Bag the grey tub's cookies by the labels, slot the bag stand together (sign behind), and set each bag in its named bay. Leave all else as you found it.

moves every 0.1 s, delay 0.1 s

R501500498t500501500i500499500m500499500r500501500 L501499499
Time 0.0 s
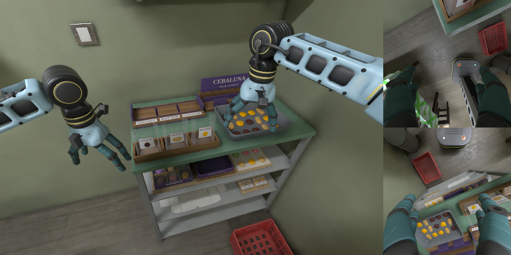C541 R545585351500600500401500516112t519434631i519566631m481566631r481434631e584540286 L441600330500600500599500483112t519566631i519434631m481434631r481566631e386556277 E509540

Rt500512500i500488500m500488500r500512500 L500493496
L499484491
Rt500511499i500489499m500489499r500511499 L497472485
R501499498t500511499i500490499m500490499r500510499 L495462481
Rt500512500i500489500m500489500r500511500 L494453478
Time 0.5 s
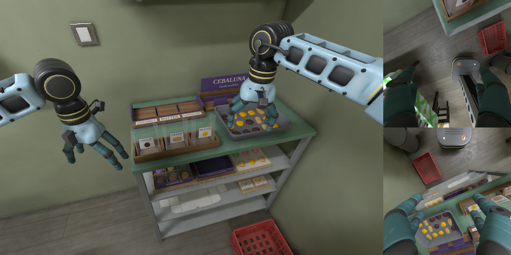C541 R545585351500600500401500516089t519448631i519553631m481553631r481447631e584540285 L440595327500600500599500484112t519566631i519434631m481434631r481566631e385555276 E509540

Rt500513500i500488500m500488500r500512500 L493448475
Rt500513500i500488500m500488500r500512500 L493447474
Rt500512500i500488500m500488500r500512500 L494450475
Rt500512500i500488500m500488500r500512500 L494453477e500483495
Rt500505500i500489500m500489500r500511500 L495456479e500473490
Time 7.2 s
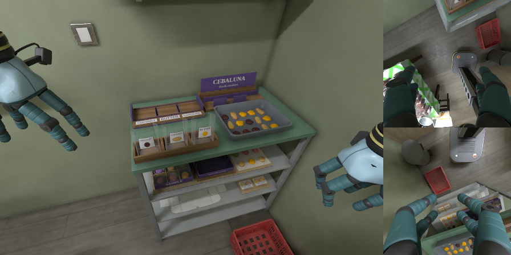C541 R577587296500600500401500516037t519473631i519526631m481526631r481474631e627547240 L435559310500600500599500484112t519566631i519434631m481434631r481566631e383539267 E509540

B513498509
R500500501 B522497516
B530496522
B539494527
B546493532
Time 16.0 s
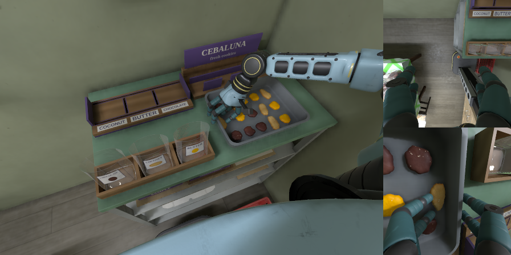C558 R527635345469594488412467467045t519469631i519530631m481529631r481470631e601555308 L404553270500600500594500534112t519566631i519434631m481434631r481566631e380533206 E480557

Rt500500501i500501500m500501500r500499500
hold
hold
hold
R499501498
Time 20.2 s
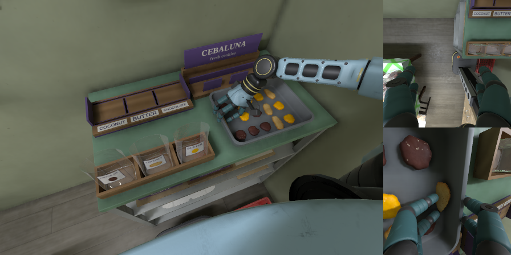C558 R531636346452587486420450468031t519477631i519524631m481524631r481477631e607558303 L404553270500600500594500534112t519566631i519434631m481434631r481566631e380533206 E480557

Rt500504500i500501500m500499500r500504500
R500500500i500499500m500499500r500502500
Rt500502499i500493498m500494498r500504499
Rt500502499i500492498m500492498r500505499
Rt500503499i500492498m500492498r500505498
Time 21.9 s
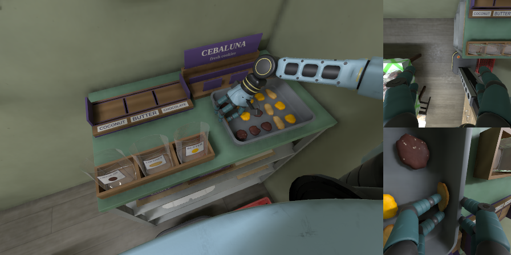C558 R531636346452587486419450468019t519482630i519518630m481516630r481487629e606558303 L404553270500600500594500534112t519566631i519434631m481434631r481566631e380533206 E480557

hold
hold
hold
hold
hold
hold
Ri500497499
hold
hold
hold
hold
hold
hold
hold
Rm500498499
hold
Rm500498500
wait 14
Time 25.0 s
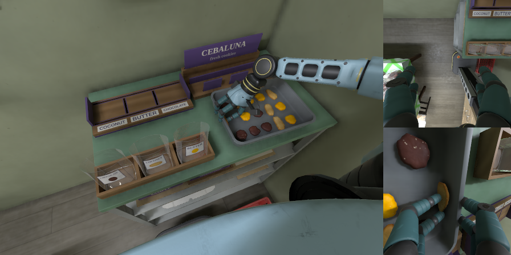C558 R531636346452587486419450468019t519482630i519518630m481516630r481487629e606558303 L404553270500600500594500534112t519566631i519434631m481434631r481566631e380533206 E480557

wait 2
R498502497504501494500t500502500i500499500m500499500
R495503496508501487500t500499500i500499500m500501500
R493504495511501481500i500501500r500499500
R492505495511501479500
R493504496510500479500i500501500
R493503497509500480500i500499500
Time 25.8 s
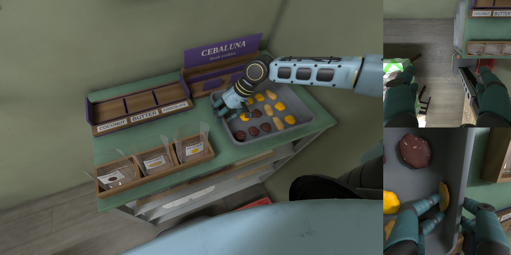C557 R530637346471595497411471464020t519482630i519518630m481517630r481487629e603557306 L404553270500600500594500534112t519566631i519434631m481434631r481566631e380533206 E480557

R495500497i500499500
R496496498503501495500
R498492498502501504500
R499488497502501509500t500501500
R499486497501501511500
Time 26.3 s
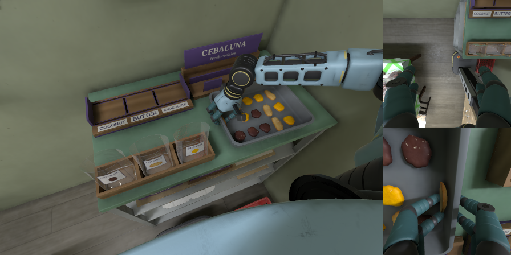C558 R528636345482598503408484463021t519481630i519517630m481517630r481487629e602556307 L404553270500600500594500534112t519566631i519434631m481434631r481566631e381533206 E480557

R498486497499501511500
R498487498497500511500
R498487498496500511500t500502500
R498486499496500509500
R497487498497500507500t500498501i500497501m500497501r500500502
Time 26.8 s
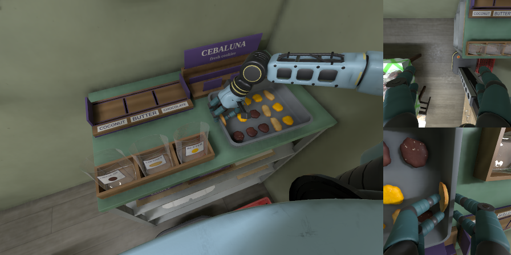C558 R527631344467594501412469465020t519481630i519517630m481517630r481487629e607556303 L404553270500600500594500534112t519566631i519434631m481434631r481566631e380533206 E480557

R496490498
R496493497i500497501m500496501r500501502
R496496497500500501500i500496500m500495500r500503501
R496498498i500495500m500494500r500504500
R497499498i500495500m500494500r500505500
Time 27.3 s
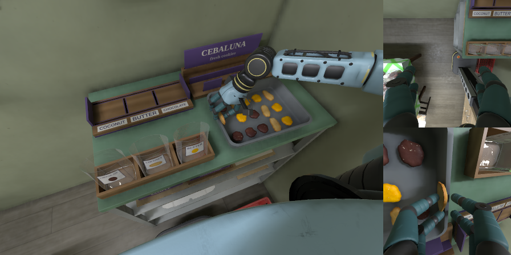C558 R525627344462593500413465465019t519478631i519513631m481512631r481488631e607555302 L404553270500600500594500534112t519566631i519434631m481434631r481566631e380533206 E480557

R498499498i500495500m500495500r500505500
R499499498i500495500m500494500r500505500
R499499498i500495500m500496500r500505500e499497502
R498498498501500499500t500502499i500498499m500497499r500502499e497495504
R498497498501500497500t500506498i500495497m500493496r500507496e496495504
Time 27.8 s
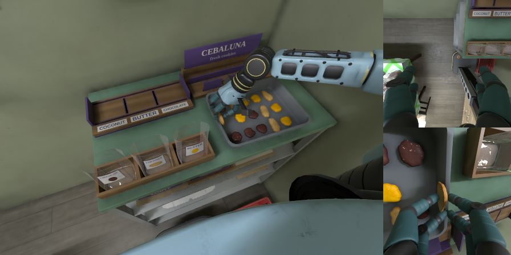C558 R525627344462593500413464465012t519478631i519507631m481506632r481493632e607555303 L404553270500600500594500534112t519566631i519434631m481434631r481566631e380533206 E480557

R499495499502500494500t500508497i500492495m500490494r500510494
R499492499503500492500t500508498i500491495m500489494r500511494
R499489499504500492500t500507498i500491496m500488494r500512494
R499487498503500492500t500507498
R499490498502500494500
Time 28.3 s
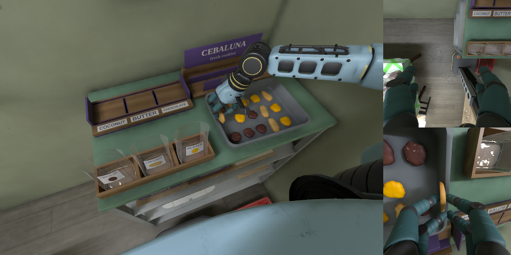C558 R524624343470595503411473464006t519482630i519504629m481505631r481494630e605553305 L404553270500600500594500534112t519566631i519434631m481434631r481566631e380533206 E480557

R500494499m500488494
hold
hold
hold
R500487498500501500500
R498473497500502500500
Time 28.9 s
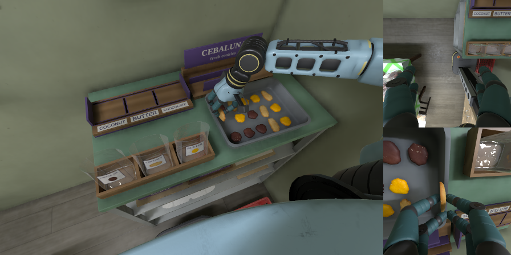C558 R524622343474597504410478464006t519482630i519504629m481505631r481494630e604552306 L404553270500600500594500534112t519566631i519434631m481434631r481566631e380533206 E480557

R494457494500506499500
R489449490500511498500
R483447486500516497500
R479450483501520496500e485479511
R477459480501523496500e479478514
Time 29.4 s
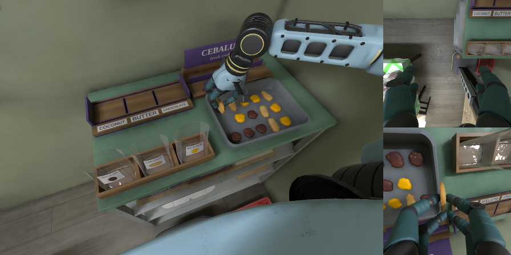C558 R521607341476597507406479473006t519482630i519504629m481505631r481494630e603548306 L404553270500600500594500534112t519566631i519434631m481434631r481566631e380533206 E480557

R476468479500524496500e476477515
R476477479500524496500
R476482479500524496500
R476487478500524496500
R476491478500524496500
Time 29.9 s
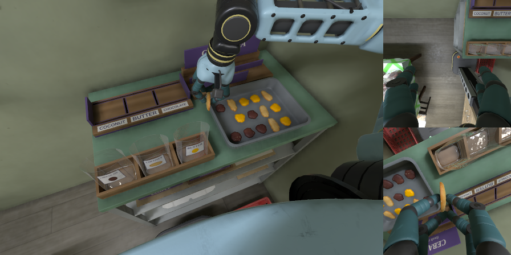C558 R510593332487598515401486509006t519482630i519504629m481505631r481494630e592538313 L404553270500600500594500534112t519566631i519434631m481434631r481566631e380533206 E480557

R476494478500524496500
R476496478500525496500
R475497478500525496500
R475499478501524496500
R476500478501524496500e456486507
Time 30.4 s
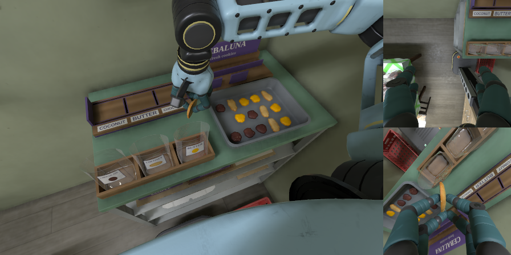C558 R500591324499599517410492543006t519482630i519504629m481505631r481494630e575532319 L404553270500600500594500534112t519566631i519434631m481434631r481566631e381533206 E480557

R476500478501524496500e456486504
R476500478500524496500
R476500479500524497500
R476500479500524497500
R477500479500524496500
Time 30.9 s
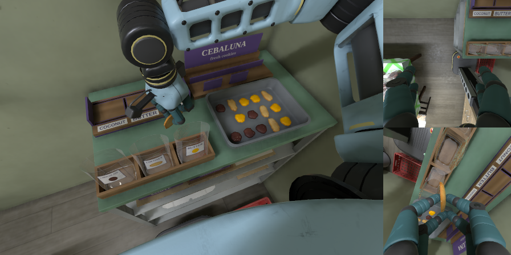C557 R490591315512598516429497570006t519482630i519504629m481505631r481494630e557527320 L404553270500600500594500534112t519566631i519434631m481434631r481566631e381533206 E480557

R477501479500524496500
R477503479501524496500
R478511480501522497500
R481520482501519497500e466505494
R488526488500513498500
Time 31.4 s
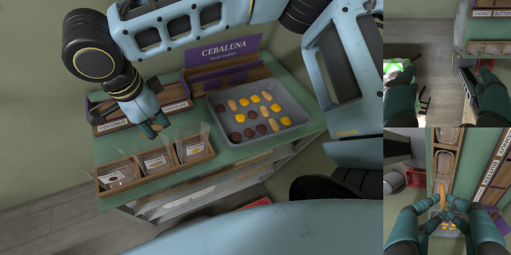C557 R481592308521597512454500589006t519482630i519504629m481505631r481494630e543527318 L404553270500600500594500534112t519566631i519434631m481434631r481566631e381533206 E480557

R494526493t500507498i500493497
R499519497500503501500
hold
hold
hold
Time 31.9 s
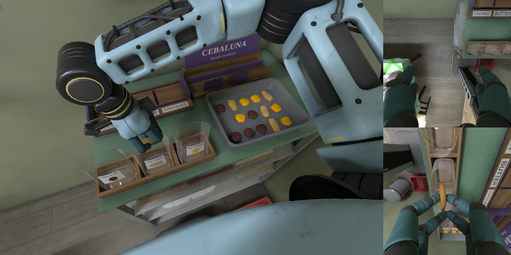C558 R478601304524597509465500594006t519482630i519504629m481505631r481494630e537530317 L404553270500600500594500534112t519566631i519434631m481434631r481566631e381533206 E480557

hold
Rt500504499i500496498m500494497r500506497
Rt500499500i500499500m500501500r500501500
Rt500498500i500502500m500502500r500498500
Rt500496500i500504500m500504500r500496500
Rt500490500i500517500m500515500r500484500
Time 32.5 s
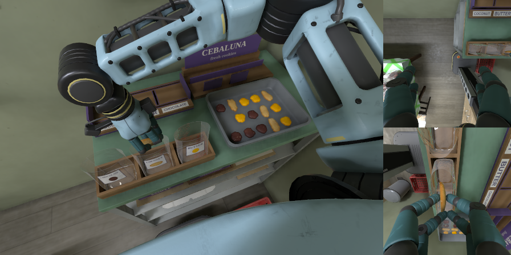C558 R478601304524597509465500594009t519480631i519505630m481507631r481493631e537530317 L404553270500600500594500534112t519566631i519434631m481434631r481566631e381533206 E480557

Rt500492500i500517501m500516500
Rt500497500r500488500
Rt500503500r500494500
hold
hold
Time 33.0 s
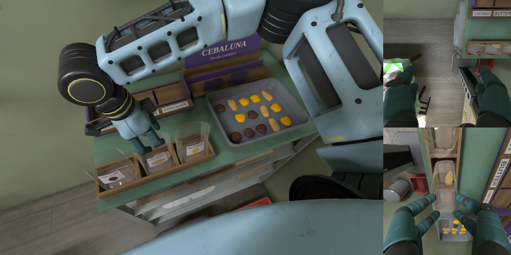C557 R478601305524597509465500594033t519474631i519522631m481523631r481477631e537530318 L404553270500600500594500534112t519566631i519434631m481434631r481566631e381533206 E480557

Ri500501500
hold
R502499500
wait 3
R505489501
R511480504500500499500
R525479512
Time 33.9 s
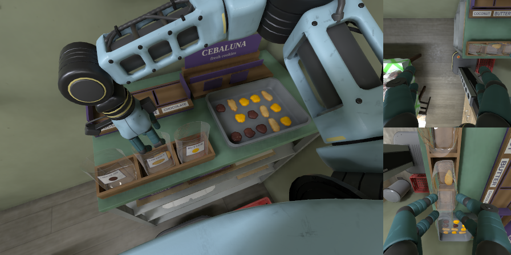C558 R479600305524597509465500594032t519476631i519524631m481524631r481476631e539529318 L404553270500600500594500534112t519566631i519434631m481434631r481566631e381533206 E480557

R538485519501500498500t500493500i500507500m500507500r500493500
R552493527501501498500t500487500i500513500m500513500r500487500e549495506
R559497531501501497500r500488500e554497504
R563498533501501497500e558499501
R564499533501501496500e558503498
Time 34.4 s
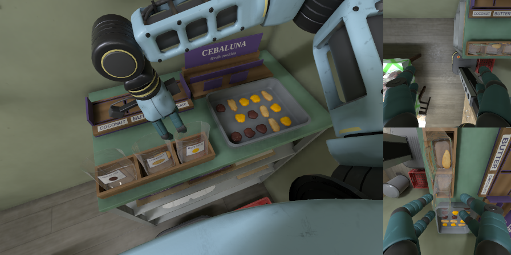C558 R496595314526596510465500594054t519464631i519534631m481535631r481466631e558527319 L404553270500600500594500534112t519566631i519434631m481434631r481566631e381533206 E480557

R564502532501501496500e558506495
R564507530501501496500e556510492
R563516528e552515490
R561525524501501497500e549517488
R556536519501500497500
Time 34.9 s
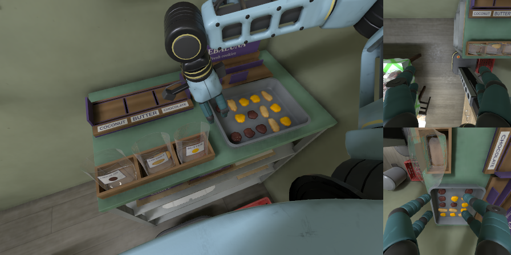C558 R521598327530595510466500594057t519463631i519536631m481536631r481464631e582531316 L404553270500600500594500534112t519566631i519434631m481434631r481566631e381533206 E480557

R551545514501500497500
R542550508501500497500
R535550503
R526543500
R520535499501500499500e512522497
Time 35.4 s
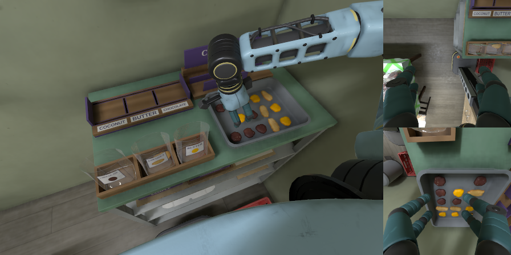C558 R538614332533594511467501594057t519463631i519536631m481537631r481463631e592539313 L404553270500600500594500534112t519566631i519434631m481434631r481566631e380533206 E480557

R512521499
R507511499
hold
hold
hold
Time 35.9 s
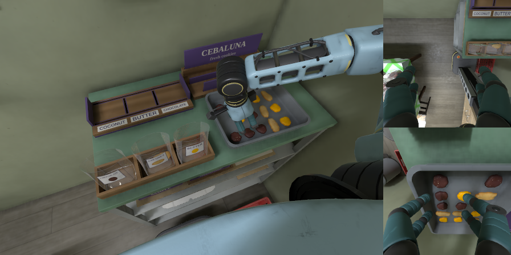C558 R543623332534593512467500594057t519463631i519536631m481537631r481463631e595545312 L404553270500600500594500534112t519566631i519434631m481434631r481566631e380533206 E480557

hold
hold
R500499499
R499499500
hold
hold
R500500499
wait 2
R504509499500502500500t500496500i500504500m500504500r500496500
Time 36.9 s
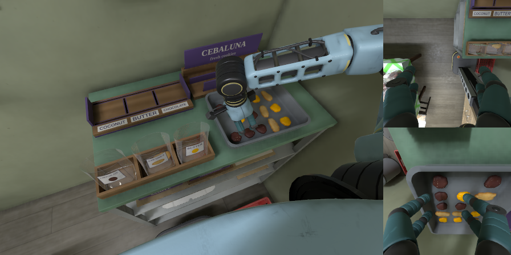C558 R543623332534593512467500594057t519463631i519536631m481537631r481463631e595545312 L404553270500600500594500534112t519566631i519434631m481434631r481566631e380533206 E480557

R506519499501504500500
R507527499501505500500
R505529499500504500500
R503526499e498515503
R502521499e499514502
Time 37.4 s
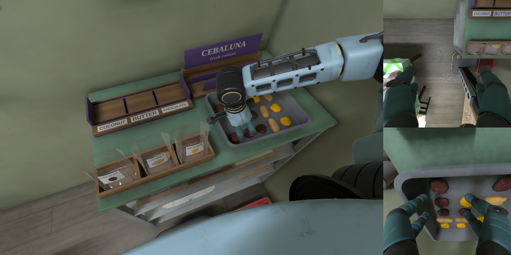C558 R545633332535593510472500596064t519459631i519540631m481540631r481460631e594549314 L404553270500600500594500534112t519566631i519434631m481434631r481566631e380533206 E480557

R501513498e499512501
hold
hold
Rt500507500i500494500m500494500r500506500
R501500500t500513500i500488500m500488500r500512500
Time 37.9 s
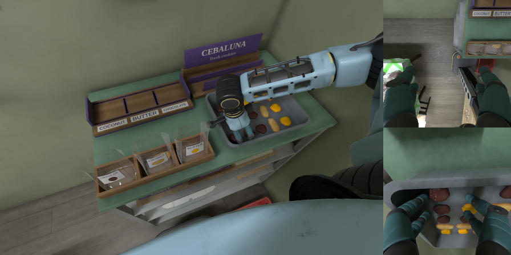C558 R545636332534593510472500596062t519461631i519539631m481539631r481461631e594552314 L404553270500600500594500534112t519566631i519434631m481434631r481566631e380533206 E480557

R501501500t500513500i500488500m500488500r500512500
Rt500502500i500496500m500496500r500504500
Rt500502500i500495499m500495499r500505499
Ri500498500m500498500r500502500
Rt500504500i500496500m500496500r500504500
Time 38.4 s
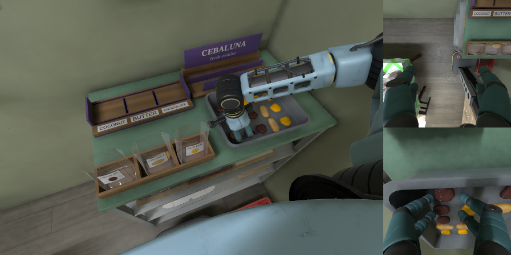C558 R545637332534593510472500596041t519471631i519528630m481528631r481472631e594552314 L404553270500600500594500534112t519566631i519434631m481434631r481566631e380533206 E480557

Rt500502500i500498500m500498500r500502500
Rt500502500i500496500m500496500r500504500
Rt500500501i500500501m500499500r500501500
hold
R500501499t500503499i500496499m500496499r500504499
R500502499
Rt500503499
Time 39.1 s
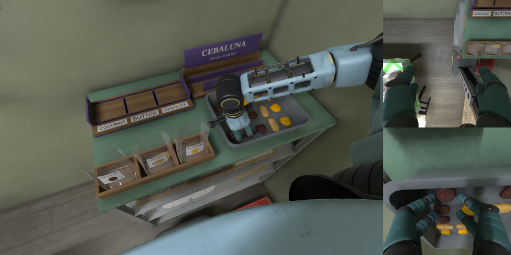C557 R545637332534593510472500596034t519475631i519525631m481524630r481476630e594552314 L404553270500600500594500534112t519566631i519434631m481434631r481566631e380533206 E480557

Rm500497500r500503500
R501499499
R501498499i500498500
R501495499t500502500i500497500
R501491499m500499500r500501500
R501487499
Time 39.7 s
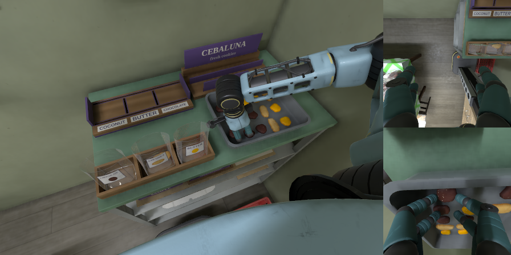C558 R545636332534593510472500596029t519477630i519522630m481520630r481480630e594552313 L404553270500600500594500534112t519566631i519434631m481434631r481566631e380533206 E480557

R501484499t500502500i500497500m500499500r500501500
R500487499
Rm500499500r500501500
Rt500503500i500496499m500499500r500501500
hold
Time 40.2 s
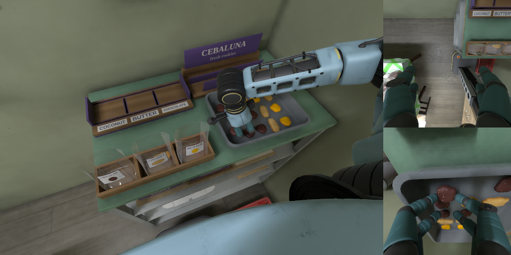C557 R545631332534593510472500596029t519477631i519522631m481519630r481481630e595550313 L404553270500600500594500534112t519566631i519434631m481434631r481566631e380533206 E480557

Rm500499500r500501500
Ri500495499m500499500r500501500
R501493499
R501482499
R499467500
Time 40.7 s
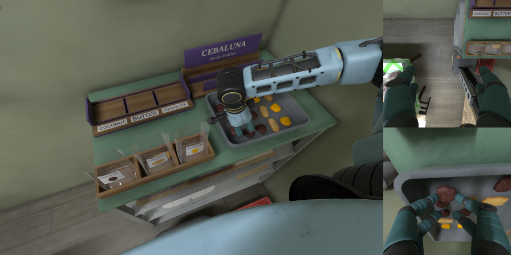C558 R545630332534593510472500596028t519477631i519522631m481518630r481482630e595550313 L404553270500600500594500534112t519566631i519434631m481434631r481566631e380533206 E480557

R496455499500498500500
R489446499499495500500e500480498
R480442498498491501500e492476502
R470442498497487501500
R461446497496483502500
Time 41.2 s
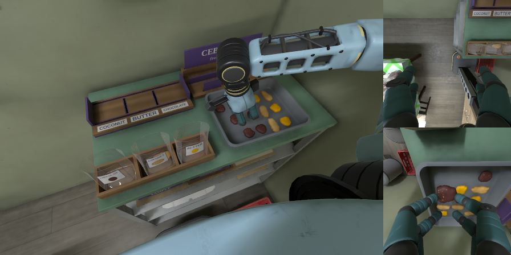C557 R539609332532594511464501593028t519477631i519522631m481518630r481482630e595542312 L404553270500600500594500534112t519566631i519434631m481434631r481566631e380533206 E480557

R455453494495480502500
R451462491495478502500
R450471487495477502500
R450478485495477503500e462483511
R451484482494477503500
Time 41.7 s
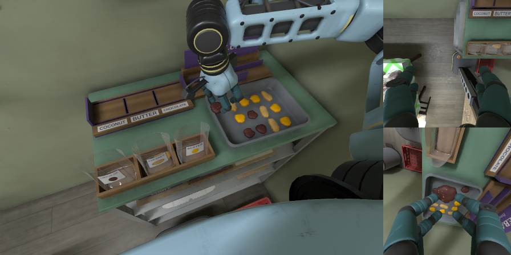C558 R520593328526596514438506578028t519477631i519522631m481518630r481482630e582534317 L404553270500600500594500534112t519566631i519434631m481434631r481566631e381533206 E480557

R452490481494477503500
R453494479494477503500
R453498478495477503500
R453500478495477504500
R453501477495477504500
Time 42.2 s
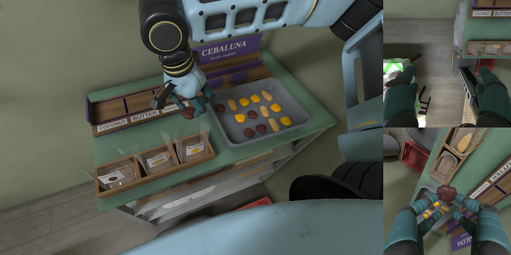C558 R499590320518597514416508553028t519477631i519522631m481518630r481482630e565531321 L404553270500600500594500534112t519566631i519434631m481434631r481566631e381533206 E480557

R454502477494477504500e461502503
R454502477494477504500e461501501
R454502477494477503500
R454502477495476503500
R453501478495477504500
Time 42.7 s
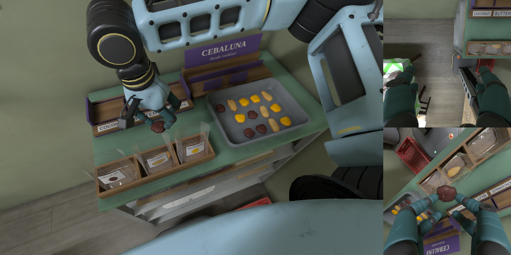C558 R480591311511599510403508522028t519477631i519522631m481518630r481482630e549533321 L404553270500600500594500534112t519566631i519434631m481434631r481566631e381533206 E480557

R453501478495477504500
R453501478495477504500
R454502478495477504500
R454502478495477504500e460507487
R454503478495477504500
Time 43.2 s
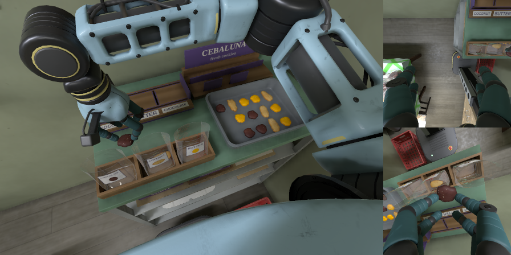C558 R460592302504600505401504489028t519477631i519522631m481518630r481482630e532536318 L404553270500600500594500534112t519566631i519434631m481434631r481566631e381533206 E480557

R457508480495479503500
R464518483496482503500
R474525488497487503500
R486528493499492502500
R495523497
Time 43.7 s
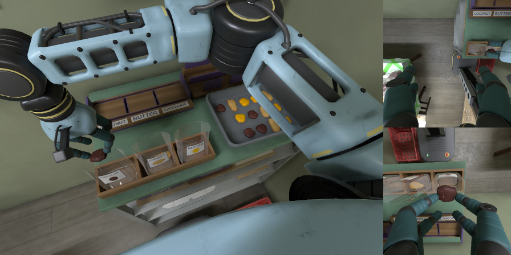C557 R446599296501600500406500466028t519477631i519522631m481518630r481482630e520542313 L404553270500600500594500534112t519566631i519434631m481434631r481566631e381533206 E480557

R500514499
hold
hold
hold
hold
hold
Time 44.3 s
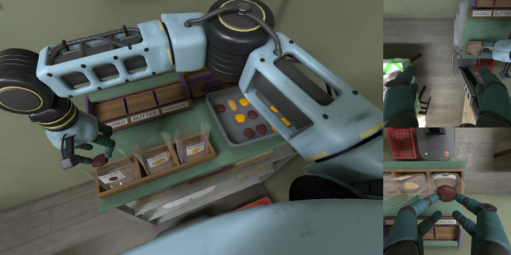C557 R445602295500600500406500465028t519477631i519522631m481518630r481482630e520543313 L404553270500600500594500534112t519566631i519434631m481434631r481566631e381533206 E480557

hold
R503499500
hold
hold
R502500499
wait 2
Rt500502500i500498500
Rt500499500i500499500
Rt500498500i500502500m500502500r500498500
